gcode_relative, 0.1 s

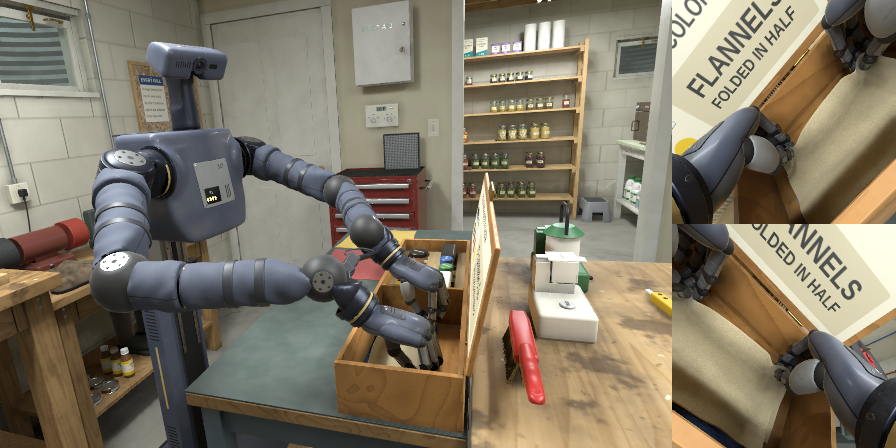R 709 -270 24, 20 2 -98, 94 29 20, 0, tips 18 44 122, 22 56 126, 5 52 124, -13 49 122, -28 51 109. L 690 -91 24, 20 2 -98, -96 19 -19, 0, tips 16 -38 123, 22 -51 126, 4 -47 124, -13 -49 122, -28 -51 110. Base. Camera 854 -855 432, -41 88 -25, 91 41 -7

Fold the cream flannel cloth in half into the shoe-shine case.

T1 G91 G1 X0.0 Y0.0 Z0.0 A0.0 B0.0 C0.0 S17.4
T1 M100 (thumb) -0.8 -7.0 1.0
T1 M100 (index) 0.5 5.3 0.0
T1 M100 (middle) -0.3 2.6 -0.2
T1 M100 (ring) 0.0 2.7 -0.1
T1 M100 (little) 0.7 1.4 -0.8
T2 G91 G1 X0.0 Y0.0 Z0.0 A0.0 B0.0 C0.0 S14.4
T2 M100 (thumb) -0.6 6.6 1.9
T2 M100 (index) -0.5 -5.5 0.1
T2 M100 (middle) 0.7 -3.7 0.0
T2 M100 (ring) 0.0 -4.7 -0.5
T2 M100 (little) 0.6 -3.6 0.2
